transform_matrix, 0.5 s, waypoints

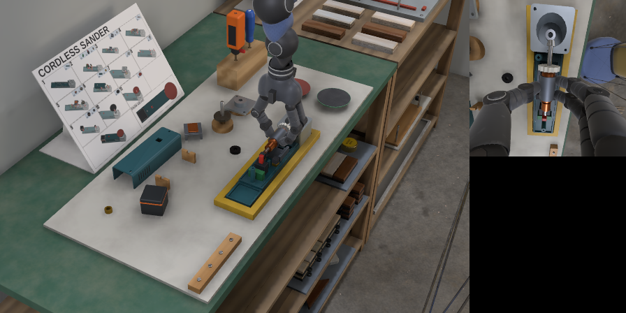R 601 -211 104, 0 -1 -100, -95 32 0, 24, tips 0 -24 176, 15 23 178, -15 22 178. Base. Camera 438 1167 1158, 15 -76 -63, -98 -19 0
matrix: -0.318 -0.948 -0.002 0.601 -0.948 0.318 -0.007 -0.211 0.008 0.000 -1.000 0.104; gripper: 0.024; thumb: 0.000 -0.024 0.176; index: 0.015 0.023 0.178; middle: -0.015 0.022 0.178
base: 0.000 0.000 0.000

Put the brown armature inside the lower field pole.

matrix: -0.318 -0.948 -0.003 0.601 -0.948 0.318 -0.008 -0.212 0.008 0.000 -1.000 0.097; gripper: 0.009; thumb: 0.000 0.002 0.164; index: 0.015 0.000 0.169; middle: -0.015 0.001 0.170
